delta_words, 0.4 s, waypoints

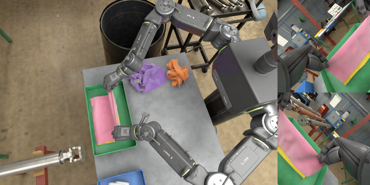R -104 846 348, -24 96 -13, -85 -27 -46, 0, tips 14 31 105, 19 42 105, 3 42 104, -11 38 102, -24 40 92. L -52 846 132, -27 96 1, 96 27 -3, 0, tips 13 -33 105, 18 -44 106, 3 -41 105, -11 -38 102, -23 -40 92. Base. Camera 1809, 5 93 37, 100 -6 0

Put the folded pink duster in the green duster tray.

R left 68 down 51 near 15 tipnear 3 cw 2 tipleft 5t501517493i498491496m500497499 L left 68 down 51 near 15 ccw 2 tipleft 6t501483494i499512495m500503499
